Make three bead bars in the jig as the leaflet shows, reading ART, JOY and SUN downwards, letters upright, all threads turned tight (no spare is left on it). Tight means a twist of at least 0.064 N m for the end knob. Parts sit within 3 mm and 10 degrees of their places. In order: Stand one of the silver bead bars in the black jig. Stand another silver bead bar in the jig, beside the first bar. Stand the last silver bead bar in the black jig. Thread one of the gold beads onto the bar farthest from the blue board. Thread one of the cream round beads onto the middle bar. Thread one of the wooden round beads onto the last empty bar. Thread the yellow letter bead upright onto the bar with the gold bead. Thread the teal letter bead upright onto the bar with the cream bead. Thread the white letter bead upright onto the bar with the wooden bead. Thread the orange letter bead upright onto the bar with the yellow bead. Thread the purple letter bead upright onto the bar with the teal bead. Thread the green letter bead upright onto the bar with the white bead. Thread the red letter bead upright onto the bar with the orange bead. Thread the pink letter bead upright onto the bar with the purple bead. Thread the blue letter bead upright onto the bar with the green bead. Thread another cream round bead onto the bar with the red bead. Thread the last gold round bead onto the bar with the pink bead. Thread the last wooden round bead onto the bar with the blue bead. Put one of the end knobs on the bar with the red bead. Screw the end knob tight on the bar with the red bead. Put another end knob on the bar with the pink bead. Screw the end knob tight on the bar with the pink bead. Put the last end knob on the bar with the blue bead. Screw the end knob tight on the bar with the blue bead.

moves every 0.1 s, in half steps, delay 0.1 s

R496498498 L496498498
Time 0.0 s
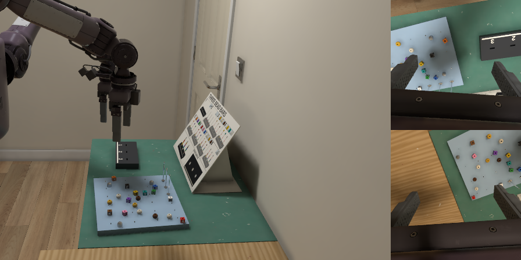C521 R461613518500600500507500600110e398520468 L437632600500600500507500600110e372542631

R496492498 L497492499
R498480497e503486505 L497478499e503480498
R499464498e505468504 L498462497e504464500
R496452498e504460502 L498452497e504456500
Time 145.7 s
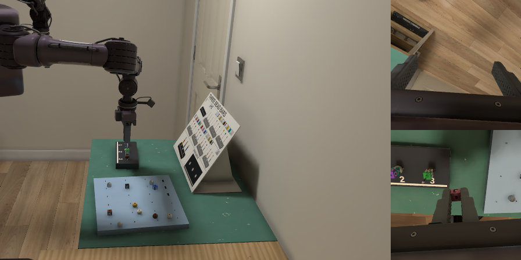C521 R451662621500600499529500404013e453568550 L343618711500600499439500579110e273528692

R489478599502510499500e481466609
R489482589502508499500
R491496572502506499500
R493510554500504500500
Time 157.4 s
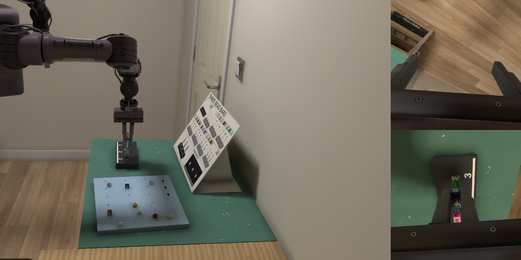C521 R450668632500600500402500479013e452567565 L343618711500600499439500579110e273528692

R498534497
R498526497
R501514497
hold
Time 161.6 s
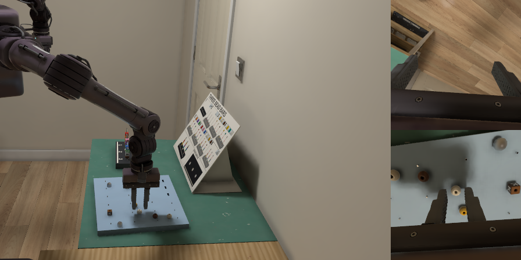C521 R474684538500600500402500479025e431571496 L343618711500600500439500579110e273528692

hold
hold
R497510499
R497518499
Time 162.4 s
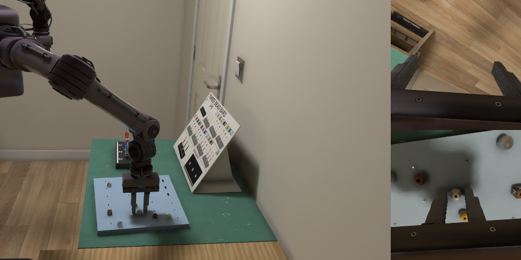C521 R474689539500600500402500479025e433571498 L343618711500600499439500579110e273528692

hold
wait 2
R499498498500498500475
hold
hold
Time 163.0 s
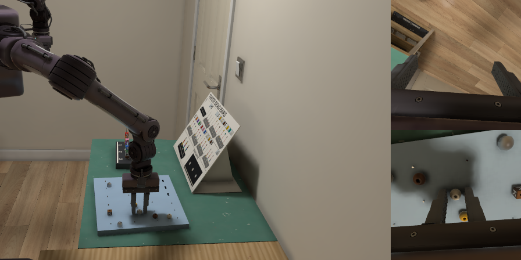C521 R474689539500600500402500478025e433571499 L343618711500600499439500579110e273528692

hold
hold
hold
R497488502
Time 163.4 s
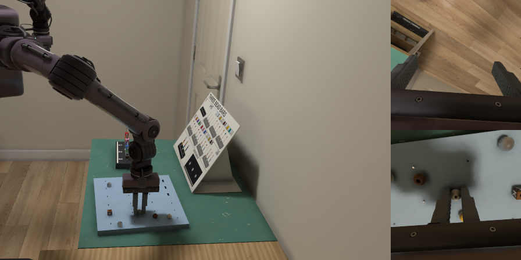C521 R474689539500600500402500478014e433571499 L343618711500600499439500579110e273528692

R495466508
R493454530
R488452564
R483458590
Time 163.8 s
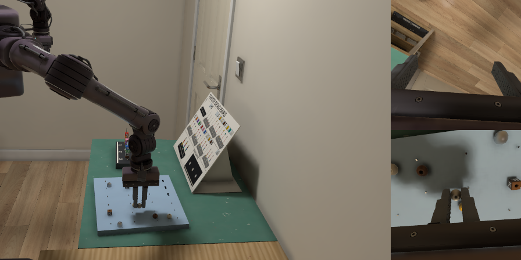C521 R473683542500600500402500478014e432571497 L343618711500600500439500579110e273528692

R479466607
R478472613
R477474611
R476474609
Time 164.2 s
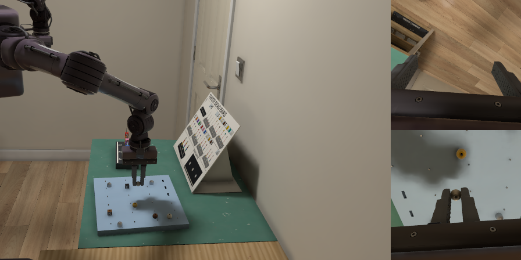C521 R469675564500600500402500478014e440570507 L343618711500600499439500579110e274528692

R476474609
R477472611e539490586
R477472611e537492597
R477474611e527492596
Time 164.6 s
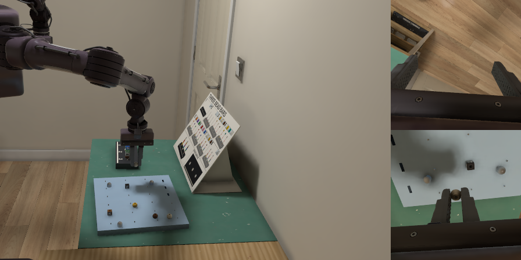C521 R464670589500600500402500478014e449569524 L343618711500600500439500579110e273528692

R474476610
R477474611502500499500
R474476610
R473478608e497480613 Le507498503
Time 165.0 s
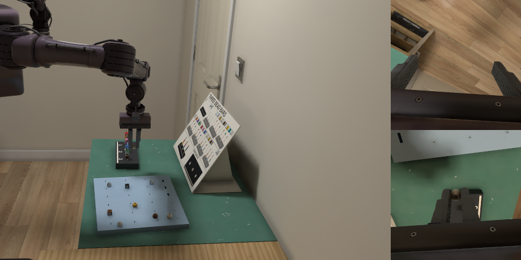C521 R459664614500600500402500478014e453568545 L343618711500600499439500579110e273528692

R473478608e487472616
R473478611e478476615
R471482608e468484612
R473484604e461494604
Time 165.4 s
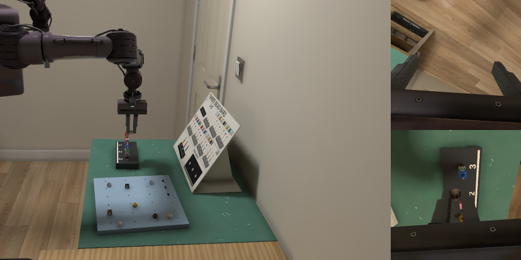C521 R452660639500600500402500478014e451563570 L343618711500600499439500579110e273528692

R473490597e454504600
R474498582
R480510562
R488518541
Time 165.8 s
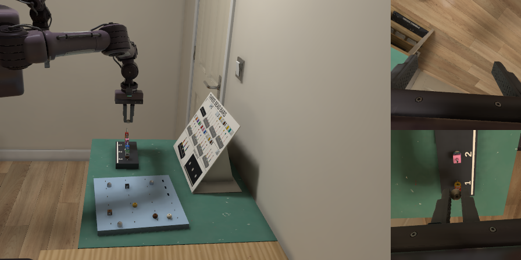C521 R446658661500600500402500478014e441563591 L343618712500600499439500579110e273529692

R494520520
R498516504
hold
hold
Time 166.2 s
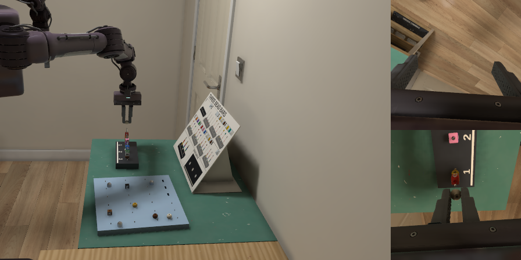C521 R444662667500600500402500478014e436567597 L343618711500600499439500579110e273529692

R498498497
hold
hold
hold
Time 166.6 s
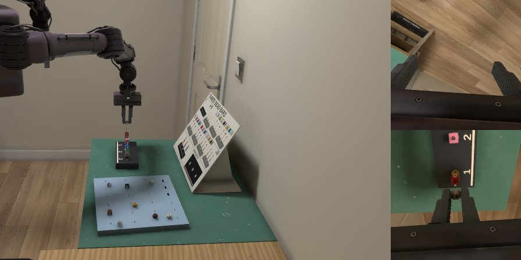C521 R444662667500600500402500478014e436567597 L343618711500600499439500579110e273529692

R500500493
hold
hold
hold
R500512496
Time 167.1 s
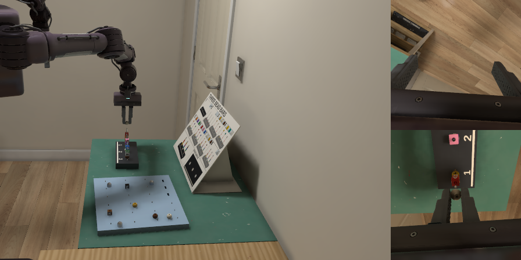C521 R444663667500600500402500478014e437567597 L343618711500600499439500579110e273529692

R499524494
R499524494
R500516496
R501508497
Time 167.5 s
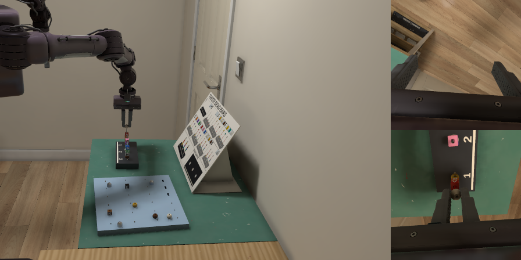C521 R444667666500600500402500478014e437569597 L343618711500600499439500579110e273529692

hold
hold
hold
R500508496
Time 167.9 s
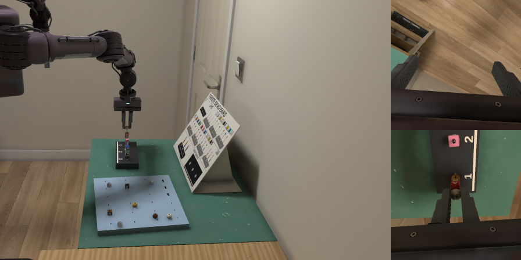C521 R444668666500600500402500478014e436570598 L343618711500600499439500579110e273529692

R500516496
R499520494
R499524494
R501524494
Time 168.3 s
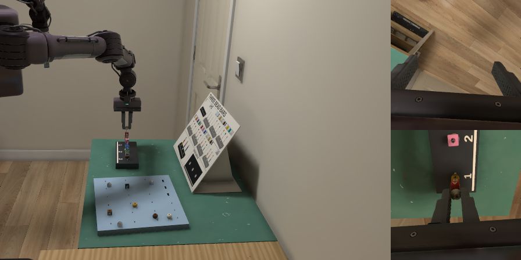C521 R444668667500600501402500478014e436571598 L342618711500600499439500579110e273528692

hold
hold
hold
R503508493
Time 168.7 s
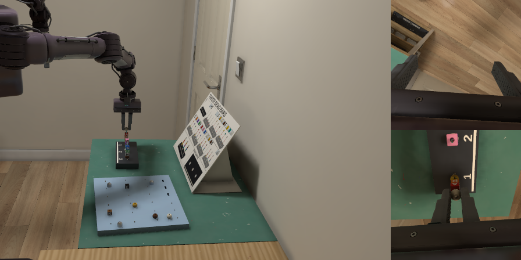C521 R444670667499600501402499478014e436571598 L343618711500600499439500579110e274528692

R503500493
hold
R501500494
hold
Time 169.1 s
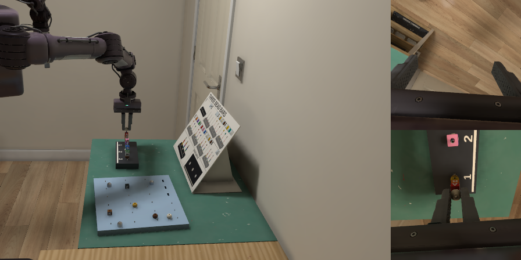C521 R444670667499600500403499478014e436571598 L343618711500600499439500579110e273528692

hold
R501500494499500498510
hold
hold
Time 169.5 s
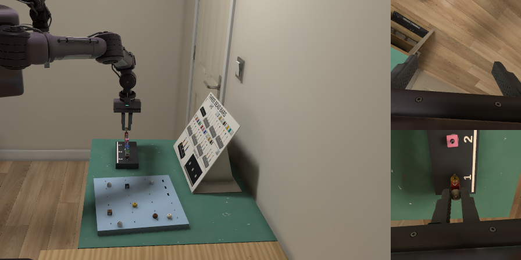C521 R444670666499600500402500478014e436571598 L343618711500600499439500579110e273529692

R501502497
R499502498
R498504497500500500490
R500504496
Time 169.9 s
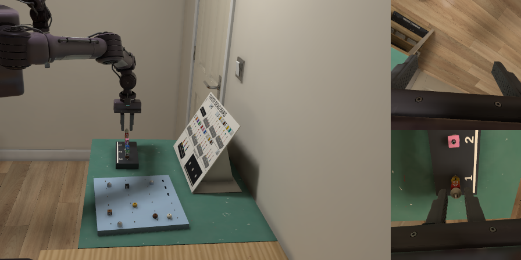C521 R444670666500600500402500478024e436572598 L343618711500600499439500579110e273529692

R500504496
R498504497
hold
hold
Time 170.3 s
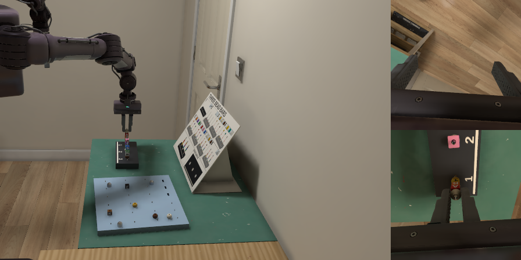C521 R444671666500600500402500478015e435572599 L343618711500600499439500579110e273529692

hold
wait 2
R500502496500500500510
hold
hold
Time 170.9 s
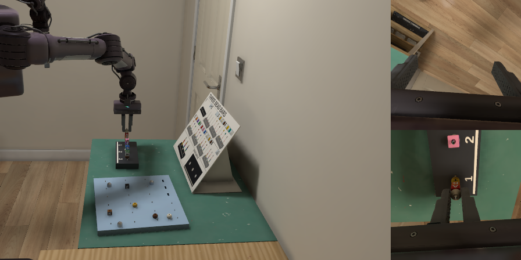C521 R444671666500600500402500478015e435572599 L343618711500600499439500579110e273529692

hold
hold
hold
R498484497
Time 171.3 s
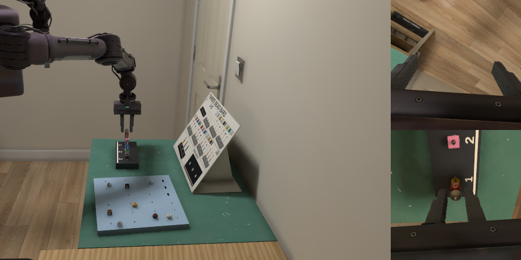C521 R444672666500600500402500478025e435573599 L343618711500600499439500579110e273529692

R499462494
R502450477
R508454448
R513470414e551470423
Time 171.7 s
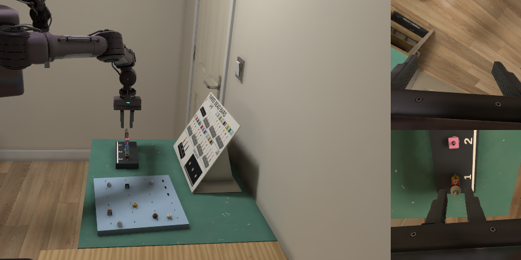C521 R445665665500600500402500478025e438569596 L343618711500600499439501579110e273529692

R517486391e550478406
R518498378e543486398
R517506376e536494391
R518506378e526496390
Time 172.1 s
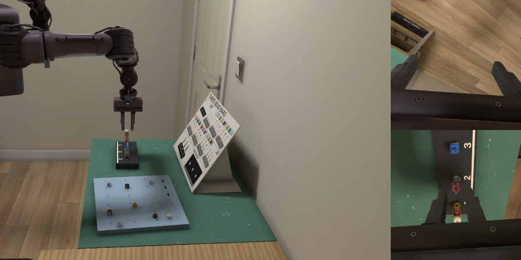C521 R448662643500600500402500478025e449563574 L343618711500600499439501579110e273528692

R519510380e516498393
R520514381500502500500e506500393
R522520380e497502393
R524522379e489506396
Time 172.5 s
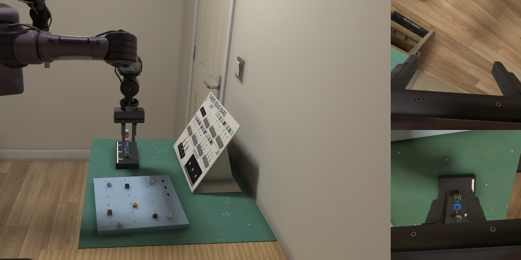C521 R453664617500600500402501479025e453562549 L343618711500600499439501579110e273528692

R525520381e482506403
R524524379e474510405
R523524382e467518405
R524524384e460522409
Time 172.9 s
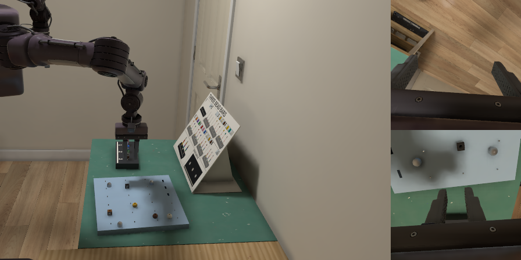C521 R459669590500600500402500479025e449564526 L343618711500600499439500579110e273528692

R523524382e455518417
R522526385
R522524395500502500500
R518528408
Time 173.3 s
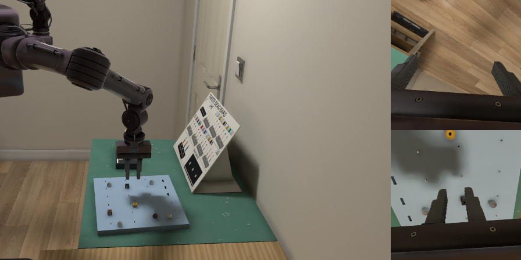C521 R465675565500600500402500479025e439568506 L343618711500600499439500579110e273528692

R513532430
R508532455
R503528479
R500518493
